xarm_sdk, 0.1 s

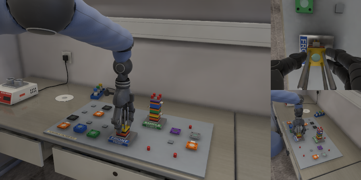R 626 -581 77, 0 0 -100, 92 40 0, 40, tips 0 -31 177, 15 31 178, -15 31 178. Base. Camera 77 -1228 552, 65 68 -34, 73 -68 2
arm.set_servo_cartesian([626.0, -580.6, 77.4, 179.8, 0.1, 113.3])
arm.set_gripper_position(221)
arm.move_thumb(0.0, -31.2, 176.7)
arm.move_index(15.2, 30.6, 178.2)
arm.move_middle(-15.2, 31.0, 178.2)
base.move(0.0, 0.0, 0.0)

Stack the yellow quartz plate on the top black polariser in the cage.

arm.set_servo_cartesian([626.3, -580.9, 75.7, 179.6, 0.2, 113.3])
arm.set_gripper_position(139)
arm.move_thumb(0.0, -22.6, 174.5)
arm.move_index(15.2, 24.0, 176.7)
arm.move_middle(-15.2, 24.4, 176.8)
